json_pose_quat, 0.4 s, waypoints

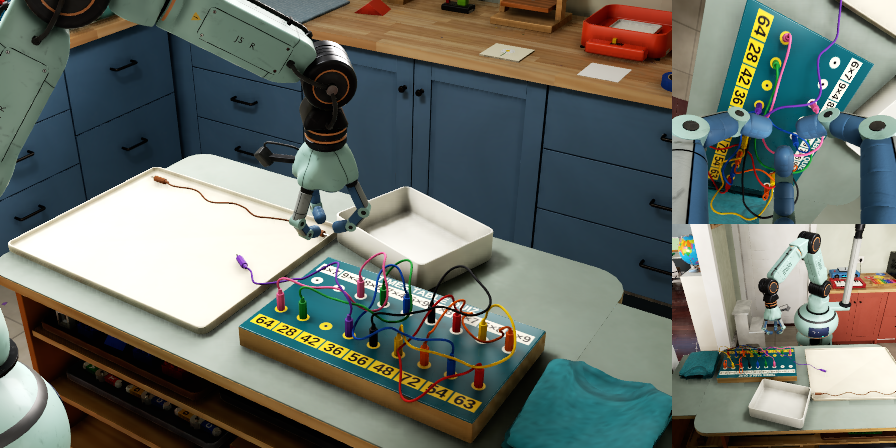R 393 -295 1003, 5 8 -100, 99 -11 4, 24, tips 0 -20 133, 17 10 133, -17 10 133. Base. Camera -552 -984 1669, 71 50 -49, 57 -82 -2
{"arm": {"position": [0.393, -0.295, 1.003], "rotation": [0.014, -0.742, -0.669, -0.046], "gripper": 0.024, "thumb": [0.000, -0.020, 0.133], "index": [0.017, 0.010, 0.133], "middle": [-0.017, 0.010, 0.133]}, "base": [0.000, 0.000, 0.000]}

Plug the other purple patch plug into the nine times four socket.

{"arm": {"position": [0.435, -0.194, 0.997], "rotation": [0.078, -0.920, -0.371, -0.100]}}
